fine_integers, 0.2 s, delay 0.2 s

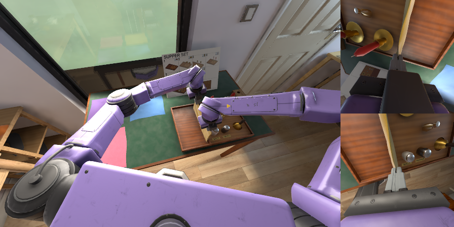R 406 -146 137, 9 -23 -97, 36 -90 25, 2. L 572 -78 138, 9 -24 -97, -36 90 -25, 2. Base. Head 10 58. Camera 118 11 689, 52 9 -85, 17 -99 0
40619,-14609,13749,28379,5497,711,201,57232,-7771,13775,-5821,30176,-3873,200,0,0,0,1720,10115

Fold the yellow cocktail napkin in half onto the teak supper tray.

40630,-14656,13449,28347,5498,754,276,57299,-7792,13474,-5810,30078,-4025,297,-8,0,-4,1709,10115
